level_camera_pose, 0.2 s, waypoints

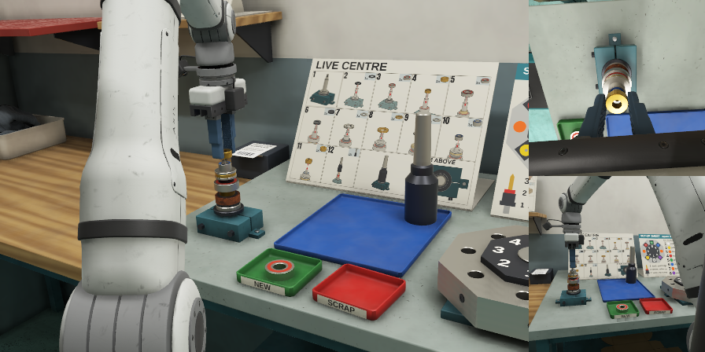R -92 285 993, 0 100 0, 52 0 85, 26. Base. Camera 446, -2 32 95, 100 6 0
R477571498500600500552500585026 B500500500

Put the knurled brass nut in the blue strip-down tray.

R477569498500600500559500581000
